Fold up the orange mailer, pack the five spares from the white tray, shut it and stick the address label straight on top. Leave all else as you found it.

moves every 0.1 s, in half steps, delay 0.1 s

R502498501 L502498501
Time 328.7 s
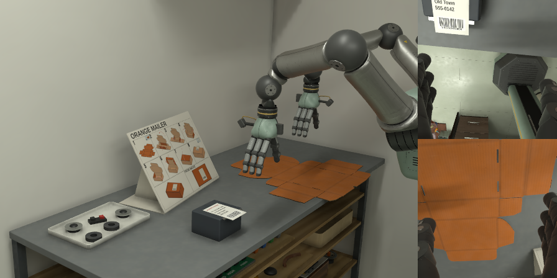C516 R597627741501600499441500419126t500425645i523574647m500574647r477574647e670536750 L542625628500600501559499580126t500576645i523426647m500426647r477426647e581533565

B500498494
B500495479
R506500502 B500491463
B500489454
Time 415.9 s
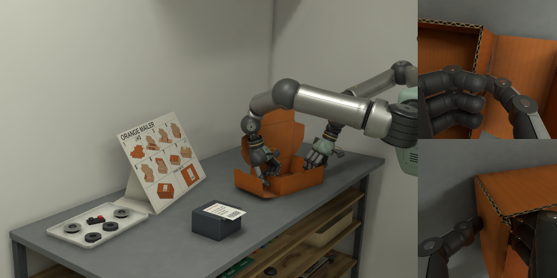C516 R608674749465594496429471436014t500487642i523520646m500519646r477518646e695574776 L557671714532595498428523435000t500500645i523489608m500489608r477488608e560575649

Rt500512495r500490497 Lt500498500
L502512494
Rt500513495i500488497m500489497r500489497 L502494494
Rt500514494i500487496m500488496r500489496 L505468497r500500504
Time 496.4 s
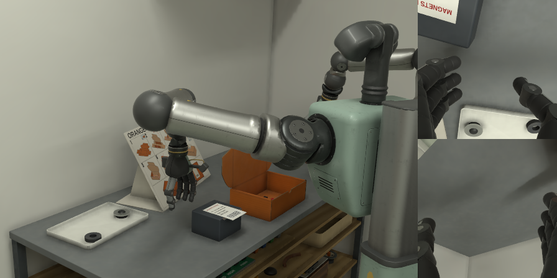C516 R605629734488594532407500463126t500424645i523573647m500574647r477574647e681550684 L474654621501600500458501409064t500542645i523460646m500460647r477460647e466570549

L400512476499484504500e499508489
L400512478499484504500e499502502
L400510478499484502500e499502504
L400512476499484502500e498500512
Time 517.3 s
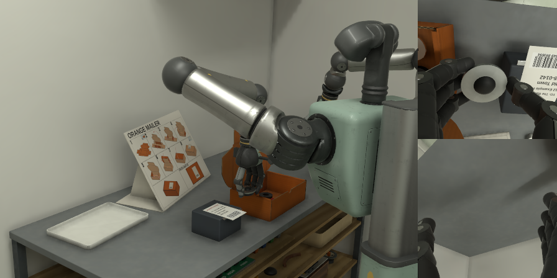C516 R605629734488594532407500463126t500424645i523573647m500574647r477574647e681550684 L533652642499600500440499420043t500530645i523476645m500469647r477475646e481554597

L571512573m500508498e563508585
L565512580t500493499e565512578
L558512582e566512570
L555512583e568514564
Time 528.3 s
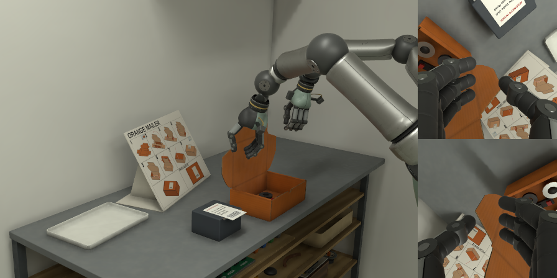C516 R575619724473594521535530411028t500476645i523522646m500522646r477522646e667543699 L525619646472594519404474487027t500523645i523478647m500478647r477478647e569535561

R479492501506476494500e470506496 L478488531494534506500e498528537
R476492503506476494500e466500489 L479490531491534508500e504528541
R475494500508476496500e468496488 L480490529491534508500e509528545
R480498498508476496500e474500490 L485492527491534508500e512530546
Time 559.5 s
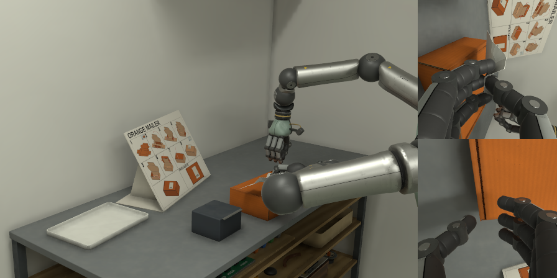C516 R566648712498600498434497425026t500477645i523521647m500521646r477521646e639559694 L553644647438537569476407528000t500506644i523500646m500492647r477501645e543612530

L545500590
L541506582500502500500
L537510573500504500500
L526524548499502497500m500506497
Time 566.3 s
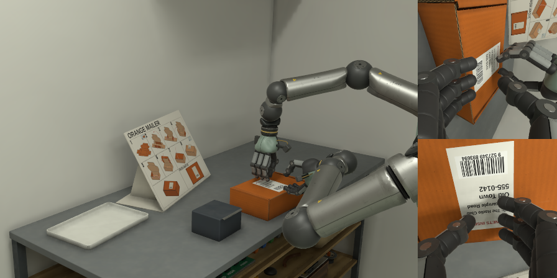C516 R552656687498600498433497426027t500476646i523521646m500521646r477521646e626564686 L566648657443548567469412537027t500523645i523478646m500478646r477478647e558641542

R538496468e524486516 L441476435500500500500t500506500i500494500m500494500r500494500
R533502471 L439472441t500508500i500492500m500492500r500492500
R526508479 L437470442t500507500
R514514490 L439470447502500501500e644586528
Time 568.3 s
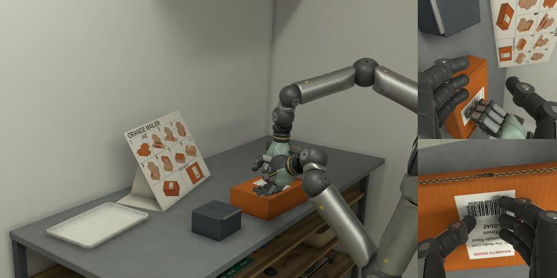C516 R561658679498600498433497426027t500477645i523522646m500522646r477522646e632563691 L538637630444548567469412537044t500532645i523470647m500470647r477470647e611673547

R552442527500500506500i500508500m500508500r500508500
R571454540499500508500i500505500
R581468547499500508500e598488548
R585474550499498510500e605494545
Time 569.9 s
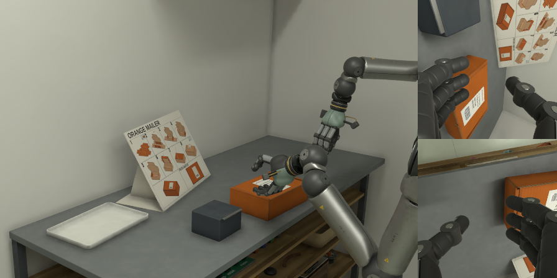C516 R607637707478598496436483425045t500468645i523530647m500530647r477531647e696564710 L538637630444548567469412537044t500532645i523470647m500470647r477470647e611673547

hold
hold
hold
hold
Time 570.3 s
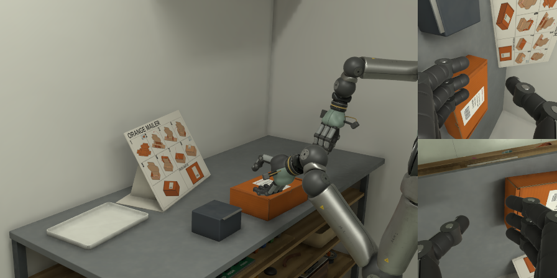C516 R608637707479598496436483425045t500468645i523530647m500530647r477531647e696564710 L538637630443548567469412537044t500532645i523470647m500470647r477470647e611673547

hold
hold
hold
hold
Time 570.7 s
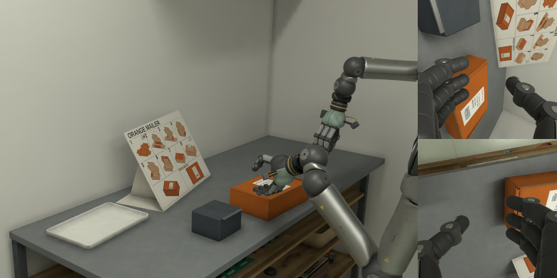C516 R608637707479598496436483425045t500468645i523530647m500530647r477531647e696564710 L538637630443548567469412537044t500532645i523470647m500470647r477470647e611673547

done
